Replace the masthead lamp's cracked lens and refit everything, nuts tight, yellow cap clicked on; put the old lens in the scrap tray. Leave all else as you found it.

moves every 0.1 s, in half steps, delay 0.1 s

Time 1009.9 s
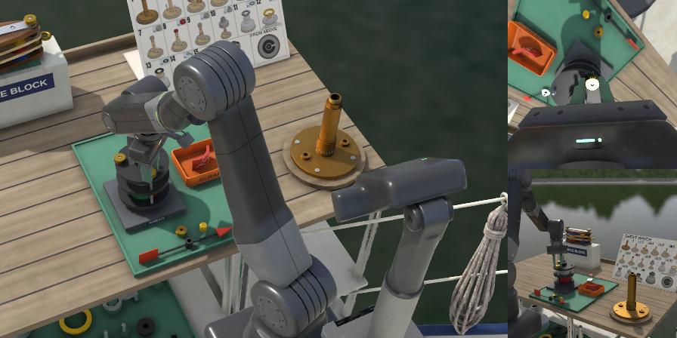C549 R474856548500600500452500412024e507731493

R500502500502506501500
hold
hold
R500502500500500500510
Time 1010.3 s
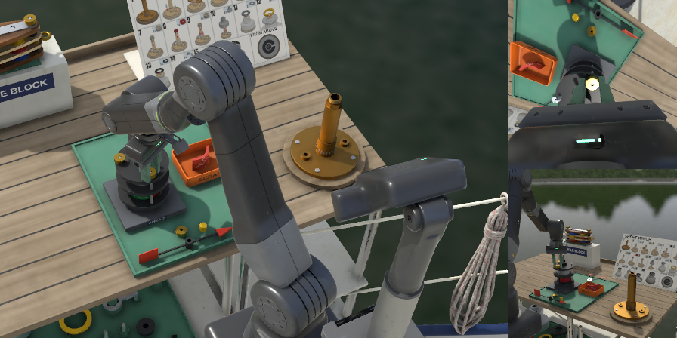C549 R474856548500600500447500415024e507731493

R500502500500500500507
hold
hold
hold
hold
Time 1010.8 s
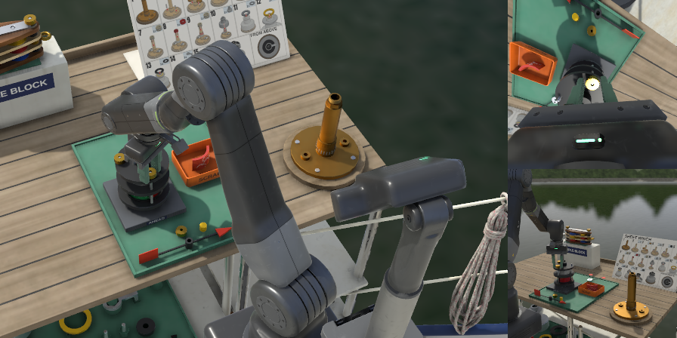C549 R474857548500600500447500415031e507731493

R504498498500492500500
R503498499500450500500
R501498498500404500500
R501498498502382501500
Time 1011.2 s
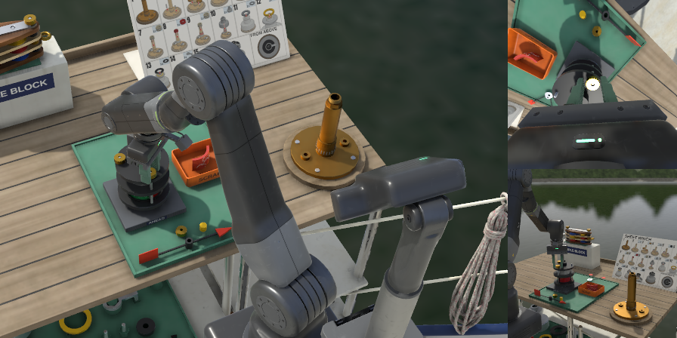C549 R474856548500600500491500400031e507731493

R502498497502380501500
R504498498500380500500
R503500499500378500500
R501500498500378500500
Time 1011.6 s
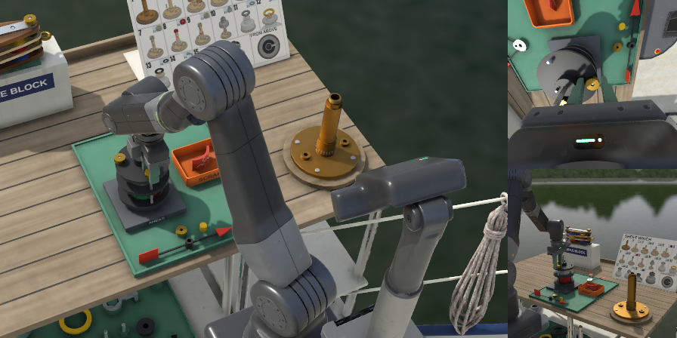C549 R474857548500600500572500431031e507731493

R501498498500378500500
R501498498500380500500
R503498499500380500500
R503500499501378498500
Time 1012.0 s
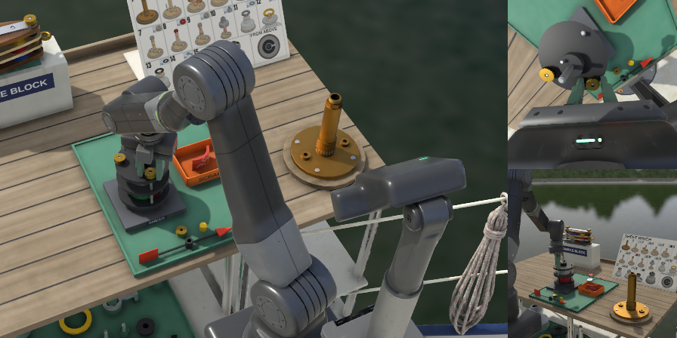C549 R474856548500600500599500513031e507731493

R501498498503378499500
R501498498500378500500
R502498497500380500500
R501500498500380500500
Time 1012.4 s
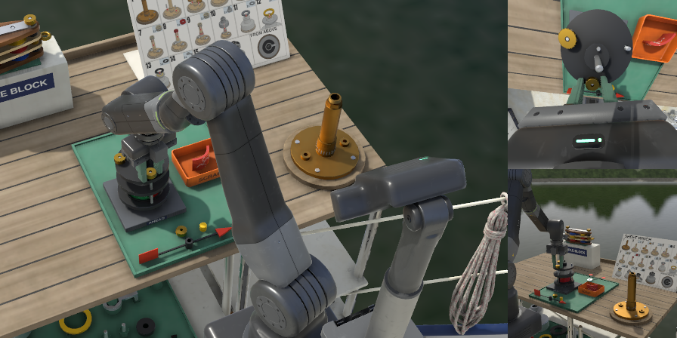C549 R474856548500600500552500586031e507731493

R501498498500378500500
R503498499500378500500
R503498499502378501500
R501498498502380501500
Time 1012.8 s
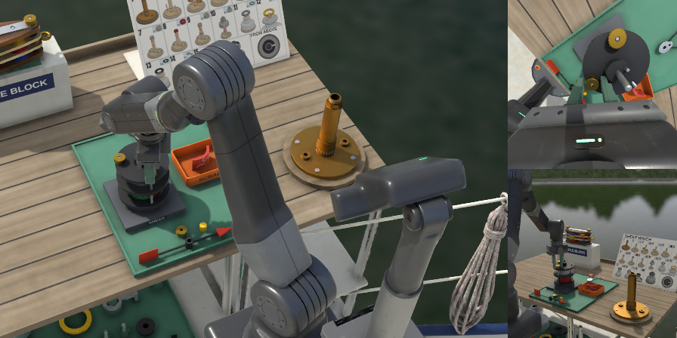C549 R474856548500600500475500597031e507731493

R502500497500380500500
R502500497501378498500
R503498499500378500500
R501498498500378500500
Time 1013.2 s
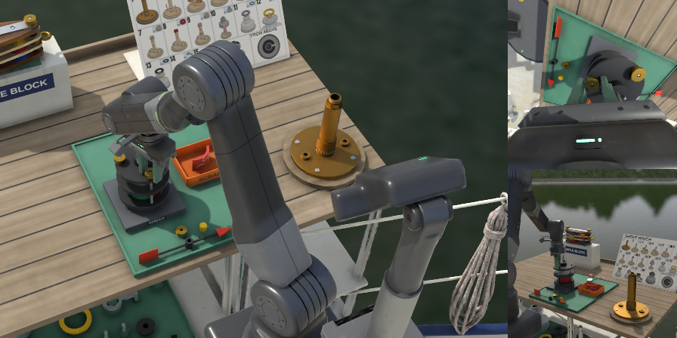C549 R474856548500600500409500541031e507731493

R501498498502380501500
R501498498502380501500
R503498499500386500469
R503500499500428500500
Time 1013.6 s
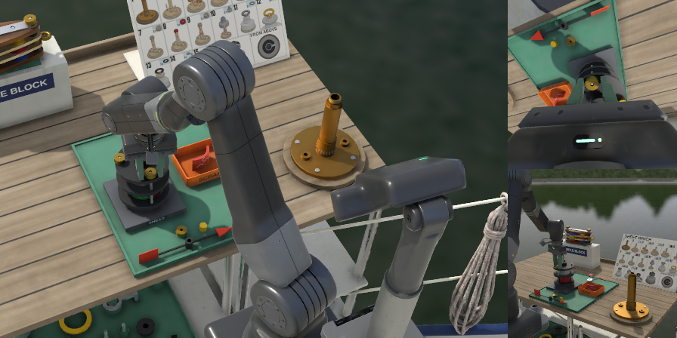C549 R474856548500600500410500456031e507731493

R501500498500474500500
hold
hold
hold
R501498498500508500500
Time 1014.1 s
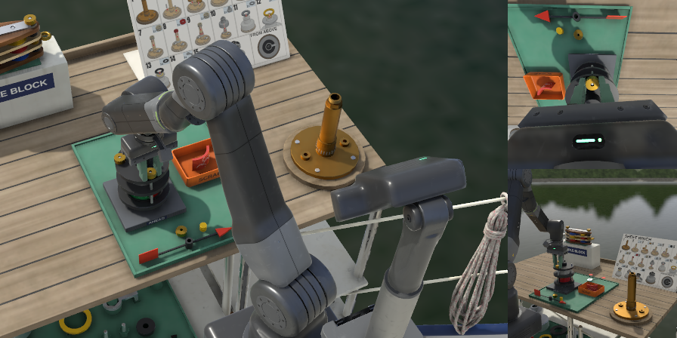C549 R474857548500600500416500446023e507731493

R501498498500550500500
R501498498500596500500
R501498498500616500500
R501498498500620500500
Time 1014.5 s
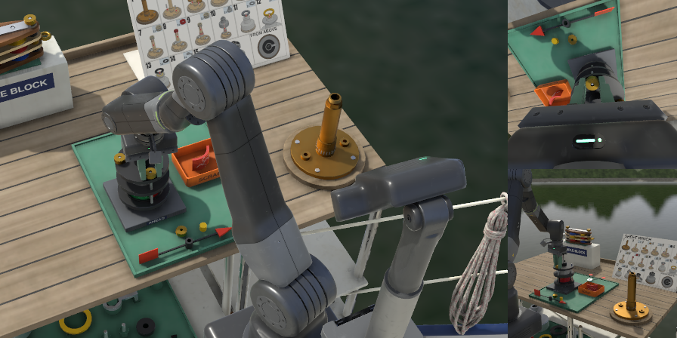C549 R474857548500600500400500501023e507731493

R501498498500622500500
R501498498500622500500
R501498498500620500500
R501498498500620500500
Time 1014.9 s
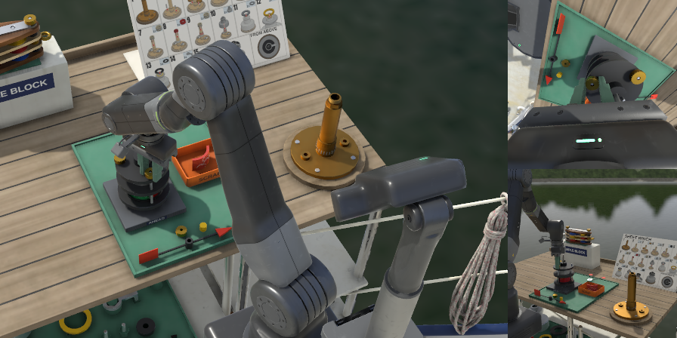C549 R474857548500600500430500572023e507731493

R501498498499622502500
R501498498499622502500
R500498500500622500500
R500498500500622500500
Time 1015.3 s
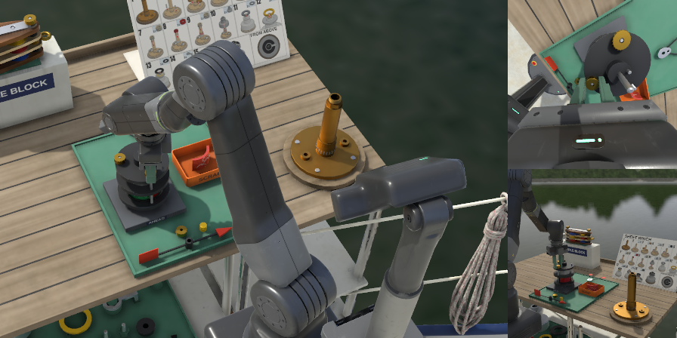C549 R474857548500600500512500599023e507731493

R500498500500622500500
R500498500499622502500
R500498500499620502500
R500498500500620500500
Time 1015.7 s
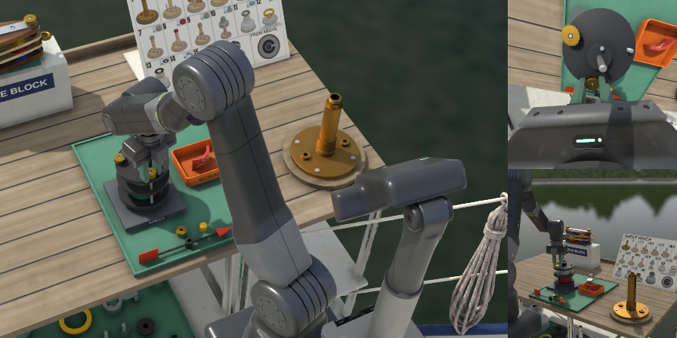C549 R474857548500600500585500552023e507731493

R500498500500622500500
R502498501502622501500
R502498501502622501500
R502498501500622500500
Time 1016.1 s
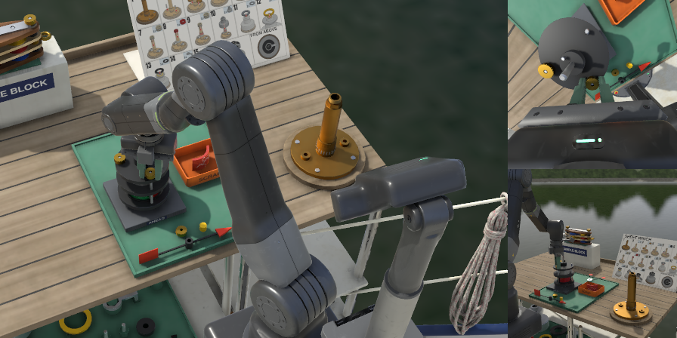C549 R474857548500600500590500455023e507731493

R502498501499622502500
R503498499502622501500
R503498499500622500500
R503498499500620500500
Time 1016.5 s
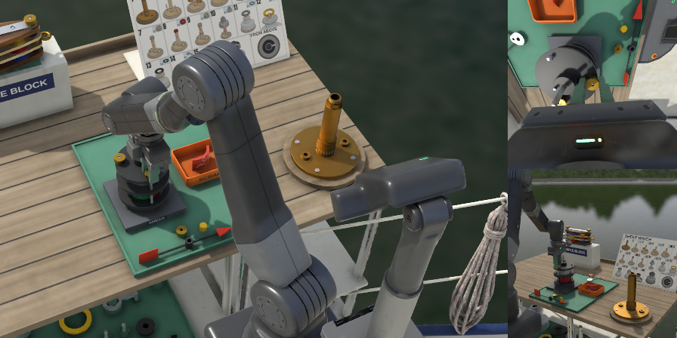C549 R474857548500600500521500402023e507731493

R503498499500620500500
R503498499500614500500
R503498499500572500500
R503498499500526500500
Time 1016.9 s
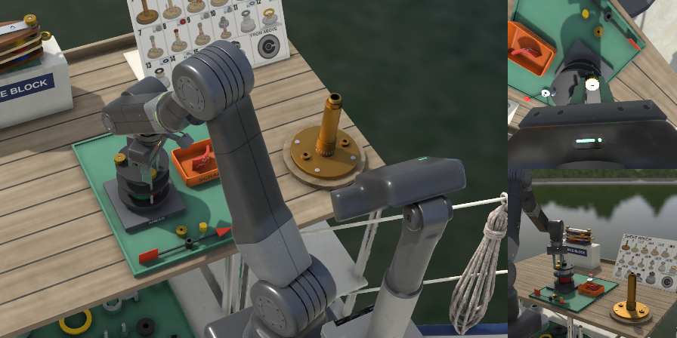C549 R474857548500600500449500414023e507731493

hold
hold
R503498499500500500510
R503498499500500500508
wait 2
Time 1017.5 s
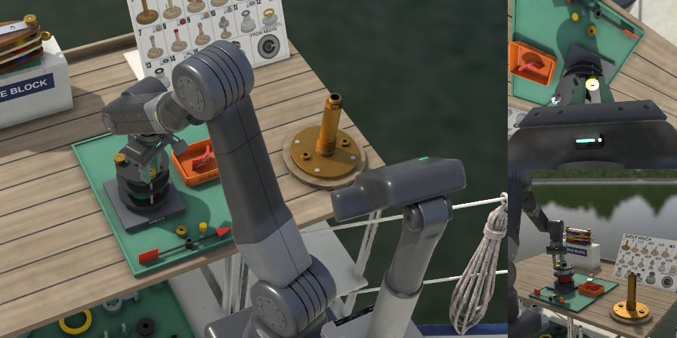C549 R474857548500600500447500415027e507731493

hold
hold
R501498498500492500500
R501498498502450501500
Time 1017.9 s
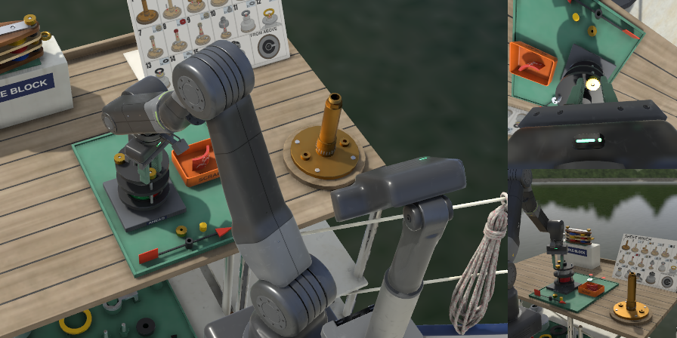C549 R474857548500600500453500412031e507731493

R502498497502406501500
R502498497500384500500
R501500498500380500500
R501500498500378500500
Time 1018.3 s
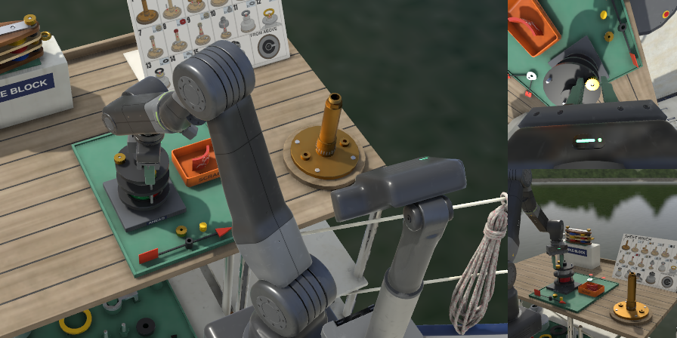C549 R474857548500600500535500406031e507731493

R503498499500378500500
R501498498500378500500
R501498498500378500500
R501498498500378500500
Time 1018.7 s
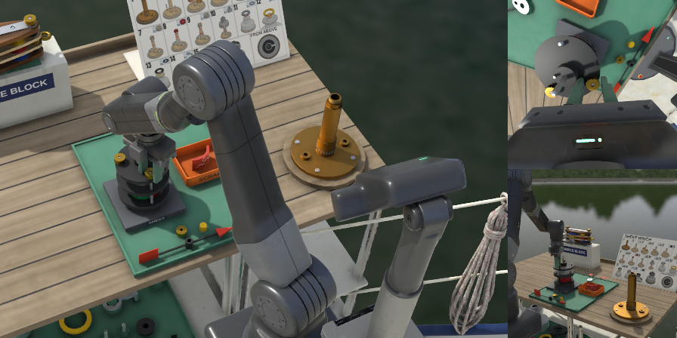C549 R474857548500600500595500469031e507731493

R503498499502380501500
R503500499502380501500
R502498497501378498500
R501498498501378498500
